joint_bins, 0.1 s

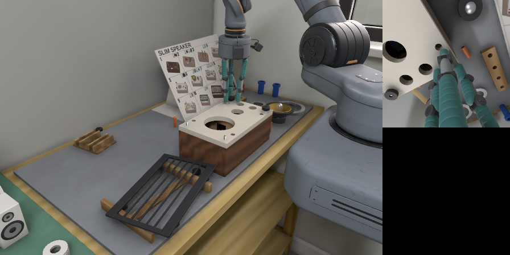R joints 39 -12 35 105 -12 47 -140, 511 -264 135, -1 0 -100, 98 20 -1, 31. Torso joints 856. Base. Camera 20 584 524, 55 -70 -47, -79 -62 0

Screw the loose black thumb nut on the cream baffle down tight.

132 122 128 128 128 128 94 38 128 128 128 128
